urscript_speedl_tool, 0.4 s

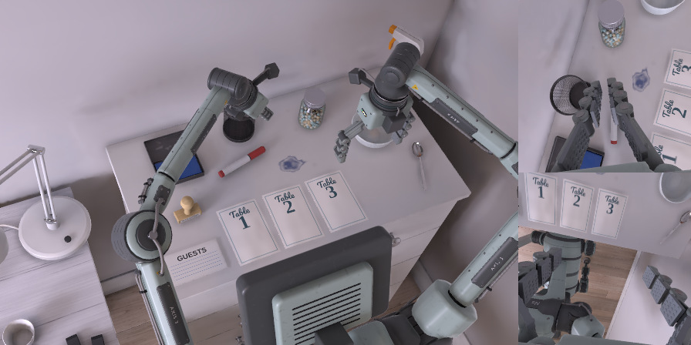R 283 979 698, 0 100 0, 92 0 39, 116. L 83 1102 881, 34 85 41, 76 1 -65, 11. Camera 1258, 6 84 54, 100 -7 0

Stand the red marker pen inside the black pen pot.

speedl(in_tool([0.000, 0.000, 0.000, 0.00, 0.00, 0.00]), a=5) # right
rq_move(0) # right
speedl(in_tool([-0.095, 0.013, 0.112, -0.12, -0.57, 0.28]), a=5) # left
rq_move(178) # left
